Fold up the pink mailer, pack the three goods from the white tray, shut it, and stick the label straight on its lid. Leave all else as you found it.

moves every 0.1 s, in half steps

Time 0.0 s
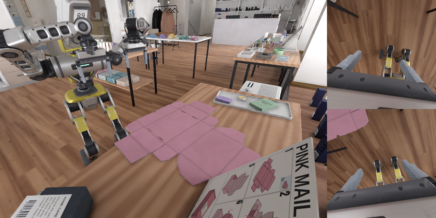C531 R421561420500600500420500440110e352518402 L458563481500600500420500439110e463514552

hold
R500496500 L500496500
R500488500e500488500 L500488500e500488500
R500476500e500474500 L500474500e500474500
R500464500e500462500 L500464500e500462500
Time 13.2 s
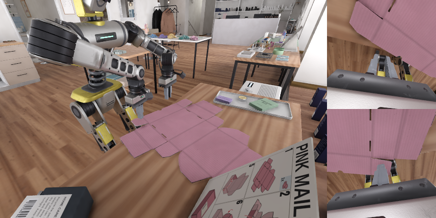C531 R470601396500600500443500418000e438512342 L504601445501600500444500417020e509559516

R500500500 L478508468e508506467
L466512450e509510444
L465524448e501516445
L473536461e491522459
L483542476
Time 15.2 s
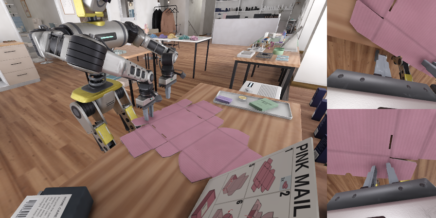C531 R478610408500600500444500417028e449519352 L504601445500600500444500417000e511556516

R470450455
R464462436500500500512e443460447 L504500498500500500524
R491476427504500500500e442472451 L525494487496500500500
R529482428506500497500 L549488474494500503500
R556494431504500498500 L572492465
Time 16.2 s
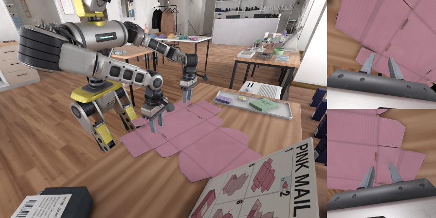C531 R492602373503600505444506418040e434515338 L532602433496600496444494418040e515553505

R559512426502500498500 L593512472498500500500
R558516428502500498530 L591516473496500500530
R553530441502500498500 L579530472
R545544458502500498500 L561544472498500500500
R528542478 L532542482
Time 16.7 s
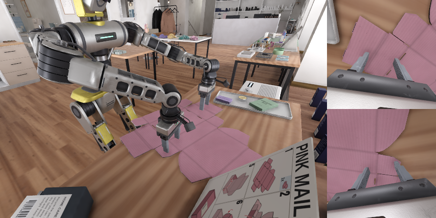C531 R506608357504600507444508418070e439524342 L554608426495600493444491418070e517550489

R511530493 L511532493
R502514500 L500516500
hold
hold
hold
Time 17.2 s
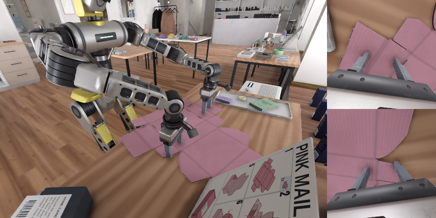C531 R508612356505600507444508418070e441527344 L555612425495600493444492418070e516551487

hold
R500508500491500507500
R500510500481500512500 L498506502
R500506504483500510500 L490504513
R501502508 L477504525
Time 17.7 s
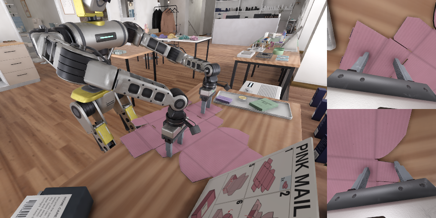C531 R508612356498600497443497418070e445526347 L554612426496600493444492418070e516551488

R503504512 L464506537
R508506515 L457506544
R518506514 L453506546
R528506511 L453506544e486516562
R535506508 L460506537
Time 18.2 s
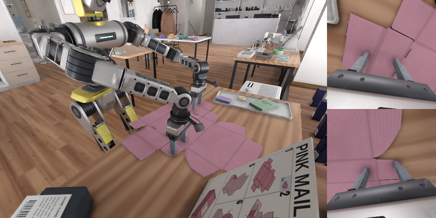C531 R513612359499600498444497418070e448527351 L543612437496600493444492418070e515554504

R537506506 L471506528
R534506502 L482504520
R528504501 L490504515
hold
R504504500
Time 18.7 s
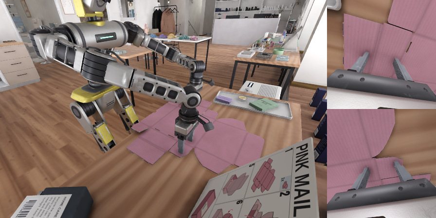C531 R519612360498600498444497417070e453531359 L540612441496600493444492418070e513555510

L498504502
hold
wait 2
R479484511500502500500 L496486502
R455464524502502498500e465444444 L489470507500502502500
R430466535503502496500 L475468513
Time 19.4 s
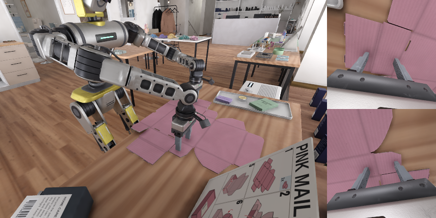C531 R515609362499600498443498418070e450525353 L539609442495600494443492418070e514554512

R415486543506502497500 L464482519498502500500
R409498548506502499500 L459496523500502500500
R409498548506502497500 L457500524500502500500
R409498548506502497500 L455500524500502500500
R407498548504502498500 L455500524500502500500
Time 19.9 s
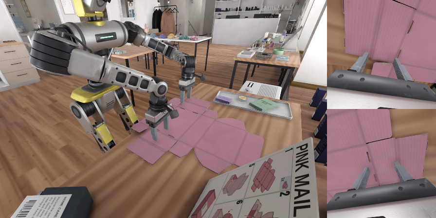C531 R492607374503600503442504419070e437517340 L528606447495600493442491419070e511553521

R409498548504502498500 L457500524500502500500
R411502547506502497500e465488478 L459502523
R419512542506502499500 L464512519500502502500
R430522537504502500500 L472524516
R459530523 L485528508
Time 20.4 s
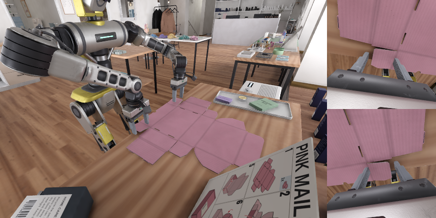C531 R471608385505600506440508420070e428516335 L519608453495600493441491420070e508552528

R485526508 L496526502
R498516500 L500516500
L500506500
hold
hold
hold
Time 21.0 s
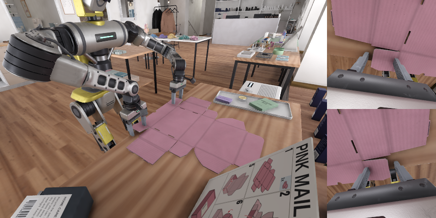C531 R468612387505600507440508420070e429518335 L518612453495600493441491420070e507553528

R508500513 L491500491
R515496524 L484496484
R515482524 L484480482
R510466517 L488464485
R515456522 L483456478
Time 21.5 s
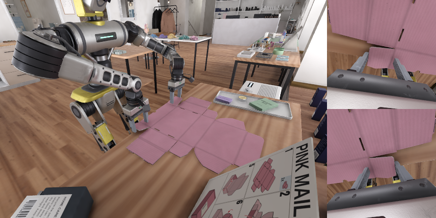C531 R470609391505600506440508420070e432517337 L515608451495600494441492420070e508553525

R520456528502500500465 L478458472500502500465
R519462526500500500500e522472517 L481464474502502498500
R514474518494500503464e527478521 L485476480503500496460
R510492513491500505500e531488524 L492492487507500495478
R509504511491500507500e531500524 L493504489509500495500
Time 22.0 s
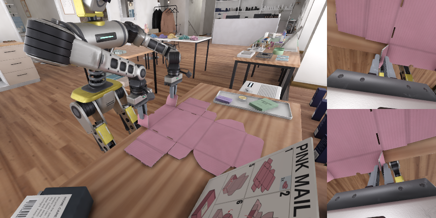C531 R474601396502600503440503420013e438511342 L511601445498600497440497420014e511554519

L495508493505500495500
R502504502
R500502500500500500500
hold
R500500500500500500487 L500500500500500500487
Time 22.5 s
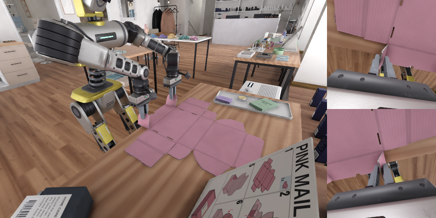C531 R475602397500600500440500420013e441512343 L510602445500600500440500420013e511555516

hold
R500500502 L500500500
hold
L498502502
R492504499500498500500 L490502503502498500500
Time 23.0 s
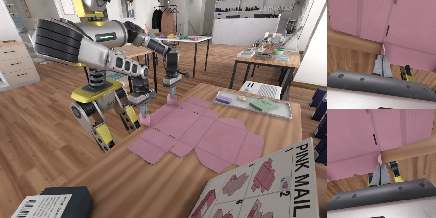C531 R475601397500600500440500420002e441512343 L510601444500600499440500420002e512555516

R486504498500496500500 L478502505502496500500
R481504496498494500500 L472502505500494500500
R481504496 L472502505500494502519
R488504498500498500500 L482502500
L487504492502500502521
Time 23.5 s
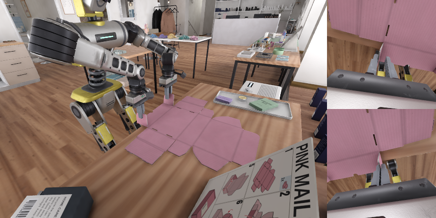C531 R471601397501600501443501418002e439511342 L504601445500600500443500418029e511556517

L478508468e497524462
R498504498498500502500 L465516448500500500500
L463534446
L473542457
L483542474
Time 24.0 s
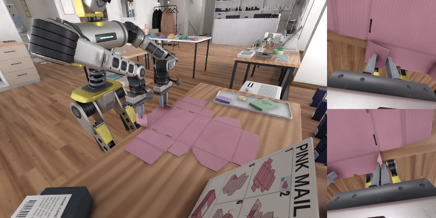C531 R471601397500600500443500418002e439511342 L497608434500600501443501418029e509563505

L492532487
L502496504
L515460522500500500484
L534452550
R495504493496500502519 L551466572502498500485
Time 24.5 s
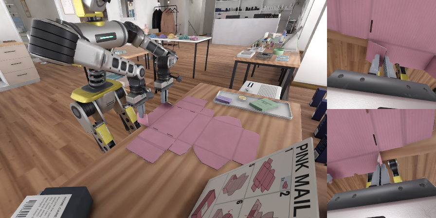C531 R472601398502600502443503418003e439512342 L500601439500600498443498418010e510560508

R495504493 L544488563
R505504505497500504511 L523512536
R524506531498500502500
R539514552 L503526510502500502500
R537526552
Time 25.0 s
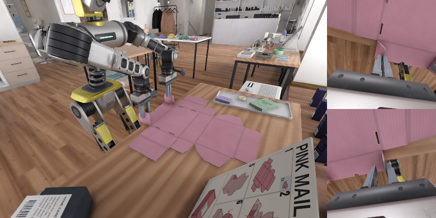C531 R476603404500600500443500418028e445514347 L505598445501600500443501418004e511555516

R529536541
R519542526 L500528502
R510536513
R500508498
R490482481 L500528502499500504512
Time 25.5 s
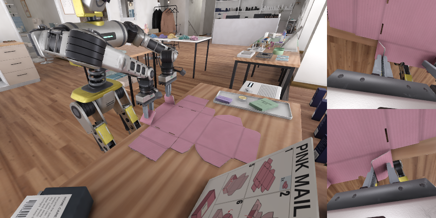C531 R478607408499600498443498418028e451518353 L505598445502600501443501418010e512555516

R473470457e453468449
R466464436504500498512e441462443 L504510498498500502524
R489470427505500495500 L523490487496500502500e501498496
R529480428507500495500 L551486474493500505500e506494487
R558492430 L572490463e513492474
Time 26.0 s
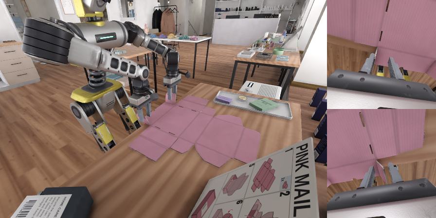C531 R476600393502600502443503418040e437511341 L510600443499600498444498418040e511556515

R566500433502500500500 L583498457e515492460
R564508432502500500500 L588506461498500502500
R562510428502500498500 L591510469496500502500
R559512426502500498500 L593510472
R557510426502500498500 L593510472496500500500
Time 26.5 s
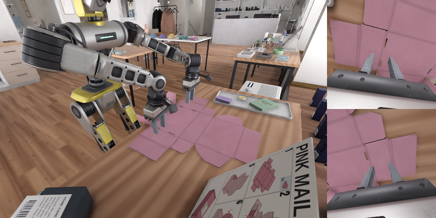C531 R495602372503600505443506418040e435515339 L536602433496600496444494418040e515553505

R557512426504500498500 L593512472
R558516430504500498530 L591516471496500500530
R555532441 L577532470
R547546458500498498500 L559546473498500500500
R528542478500500498500 L532542482
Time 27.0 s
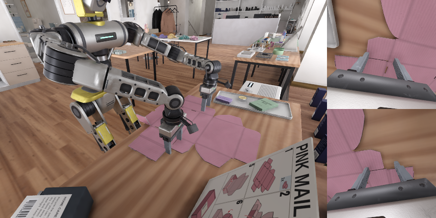C531 R508609357504600507444508418070e440524343 L555609425494600493444491418070e517550489

R509530493500500498500 L511530493
R502514498 L500516500
R500506500
hold
hold
hold
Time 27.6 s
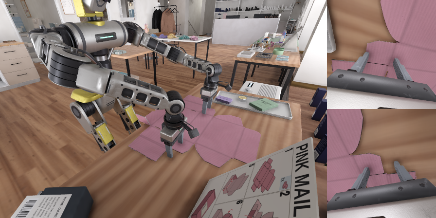C531 R509612356505600507444509418070e441527344 L556612425495600493444492418070e516551487

hold
R507490505 L507494507
R516482512 L516486512
R520494518 L520496516
R518514514 L518514514
R511516509 L511516509
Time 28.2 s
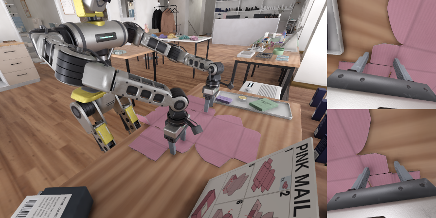C531 R512611359505600507444508418070e444527347 L560611428495600493444491418070e517550487

R504506503
hold
hold
hold
R507500511 L491500493
R513500521 L486500486
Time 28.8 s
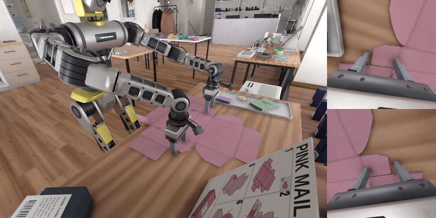C531 R513612360505600507444508418070e445528348 L559612427495600493444491418070e517550487

R513500521 L488502485
R507500511 L493500491
R505494507 L493494493
R505486507 L495486491
R505474509 L495474489
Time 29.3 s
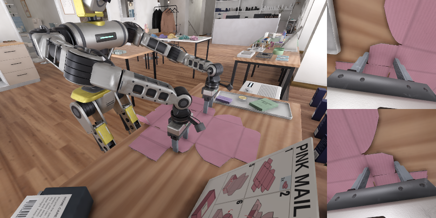C531 R515611362504600506443507418070e447528350 L558611426495600494444493417070e517550486

R508464515 L490464485
R515456524e506470503 L485456478e501494496
R520450534 L478450466
R530452547 L470454453
R530466549 L468466452
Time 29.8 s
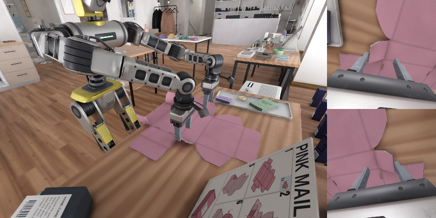C531 R518599367504600505443507418070e449521351 L555599421496600495444494417070e518547485

R503494508 L497494492
R469524458 L529524541
R463544446 L535544552
R478548468 L520548532
R488556483 L512554519
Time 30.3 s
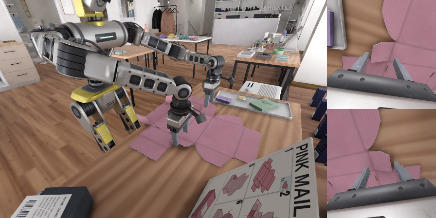C531 R514604362505600507444508418070e445523347 L558604427495600493444492418070e518548488

R490554485 L512554513
R502534502 L498534496
R512510519 L485510480
R515484524 L485484478
R512466519 L490466483
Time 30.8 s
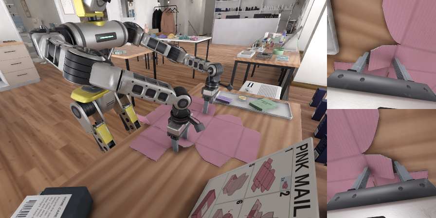C531 R515611363505600507444509418070e447527350 L557611425495600493444491418070e517550486

R515456520 L487456479
R517456526500500500465 L483456476500500500465
R515462522498500502500 L485464478502500498500
R510476517495500505460 L488474483505500495460
R509494511491500505478 L490494487509500495478
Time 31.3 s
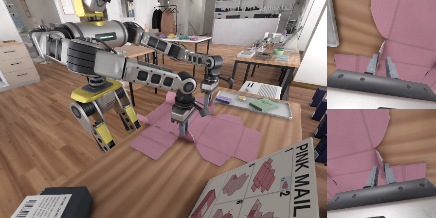C531 R518601368503600505444506418015e450522352 L554601420497600495444494417024e518547484

R507506509489500505485 L492504487511500493504e495502476
R503508508493500505500 L490506483e493506477
R500508502 L483506476
L478508466
L473516459
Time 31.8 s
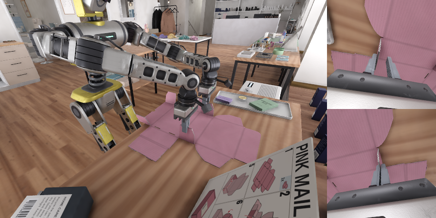C531 R520601369500600500443500418002e453522356 L550602415500600500444500417028e516547478

L473526459
L477538464
L485544474
L490540485
L495526495
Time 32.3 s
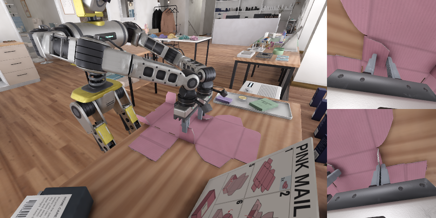C531 R520601369500600500443500418002e453522356 L545610406500600500444500417029e513550471

hold
L500508500
L502504502
L507480511
L517454526500500502485
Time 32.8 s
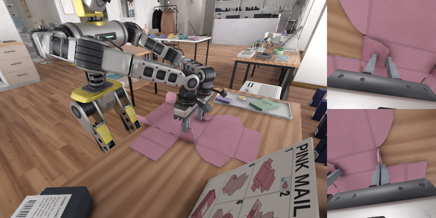C531 R520601370501600500443501418002e453522356 L545608407500600499443499418023e513550471

L537448552
R495508493498500502519 L554466576502498500486
R497508492 L544488565
R502510500497500504524 L527520541e501512524
R524510529
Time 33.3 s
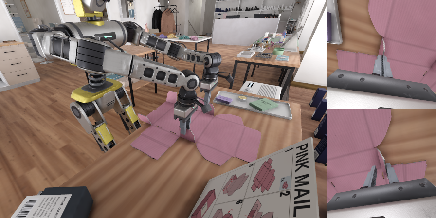C531 R520601371500600500443500418028e453523357 L553597419501600500444501417002e518545481

R538516550 L500534504
R539528552
R529540539
R519546524 L498534498
R514544512
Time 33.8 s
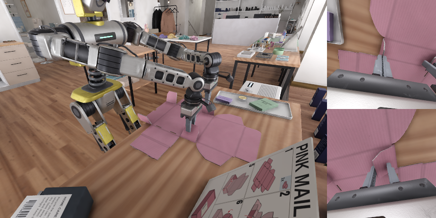C531 R527608382499600499443499418031e460530371 L553597419502600501444502417002e518545481

R509536505
hold
hold
R501520496
R496496486506500497507
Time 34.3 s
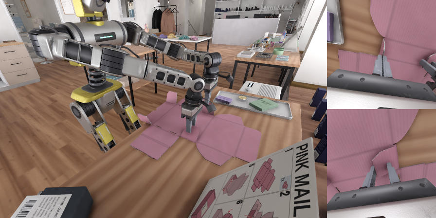C531 R528609382499600498443498418031e461531374 L553597419502600501444502417002e518545481

R487470473
R470462449e466450424 L498534498499500504500
R462466436502500500507 L496534500499500504528
R470484449 L496536500
R478498472500500500505 L493534505498500502532
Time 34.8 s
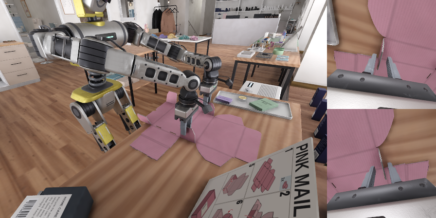C531 R520602370500600501443501418040e454522358 L553602419500600501443501418040e517547481

R459492507502500498500 L471494526494500501500
R429484525506500497504 L446482553492500503505
R411492515506500497500 L451492577495500505500
R406504491504500498506 L473504590497500504506
R406512469 L494510597
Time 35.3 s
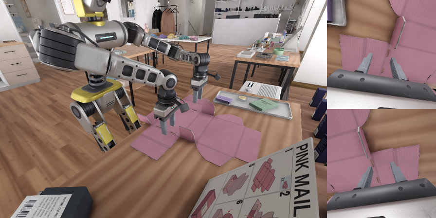C531 R500601372503600504443505418050e441516343 L544601436498600496443496418051e517551501

R408512457502500500506 L507510602498500502506
R411512451502500500500e419490450 L513512603498500502500
R413516450504500500504e420492457 L514516599498500502503
R426534453 L515534587
R443550459 L515548569
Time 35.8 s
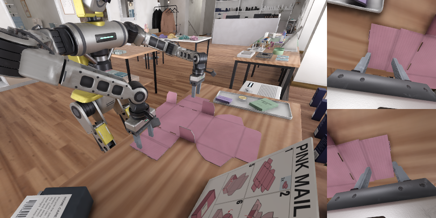C531 R478607359504600506443507418060e420514331 L547607461496600495444494418060e512548524

R467538476 L511536539
L504514516
L500502502498500500500
hold
hold
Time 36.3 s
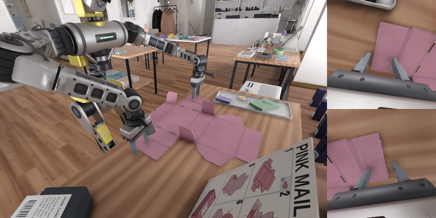C531 R475610357504600506443507418060e417517330 L548610464496600494444493418060e510548527

R505510505 L504510501
R508520513 L504518501
R510516519 L499516494
R512506519 L492506485
R512500517 L490500483
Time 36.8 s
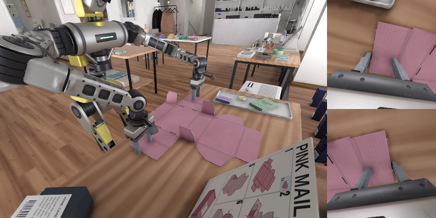C531 R478612361504600505443507418060e421518331 L548612463496600494444493418060e510550526

R507500511 L493498489
R503494508 L495492495
R503484508502500498500 L495484493
R507470509503500496500 L495472491
R510460513505500495500 L490462485495502505500
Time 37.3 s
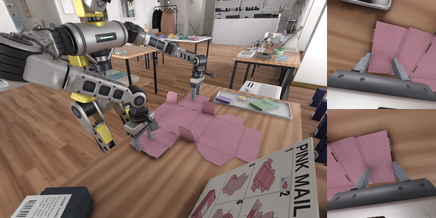C531 R478608362504600505443507418061e421517331 L547608462497600495444494417060e511549526

R515452520507500495500 L485454476491502507500
R522446532509498493500 L478448466489502507500
R530446545513498492500 L468448454489500507500
R532454546515498490500 L466458454487500510500
R505480507517500490500e470498490 L493484493485502512500
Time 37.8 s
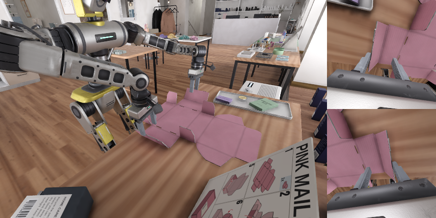C531 R483595369509599513444516419061e420512331 L542595455491599487444485419060e513546525

R473510461515500490500e433510476 L527512541485502512500
R458542441513500490500e424528475 L542540559487500510500
R463564448509500493500e448538484 L534562550489500505500
R482566472e483532494 L517566526494500503500
R500550500502500500495 L500550502498500500495
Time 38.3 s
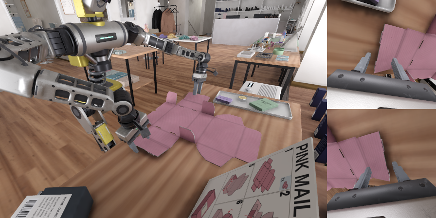C531 R476608359515597521445526421058e408518327 L549608465485597479445474421058e509547530

R515526522 L485526478500500500500
R522502534500500500480 L478504466500500500480
R517474526 L483476474
R513454521500500498480 L485456480500500500481
R512450519 L488450481
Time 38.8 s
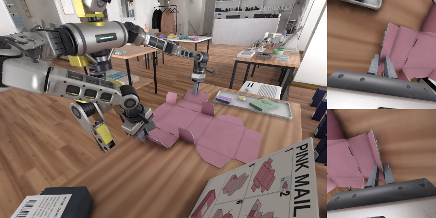C531 R480604365515597521445526421016e412518328 L545604459486597479445474420016e510548529

R515460522 L483460478
R512476519 L487476479
R507492507 L493492491
L498498498
R500500500500500500484 L500500500500500500484
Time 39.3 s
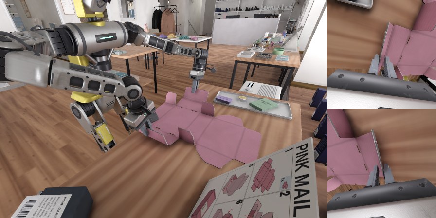C531 R482599367515597521445526421016e414516329 L543599456486597479445474420016e511547528

hold
hold
hold
R497500494498500502500 L505498507
R498490496 L505490507
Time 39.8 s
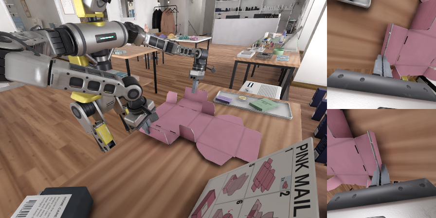C531 R482599368516596522445527421002e414516329 L543599456484596478445473421002e511547528

R500478498 L502478504
R507454509491500507500e519468508 L495454491509500493500
R517434526485500510500e545450521 L485434474515500490500e517490472
R534430548481500512500e575446537 L468432452518500486500
R544442565480500515500e595452555 L454442435520500485500
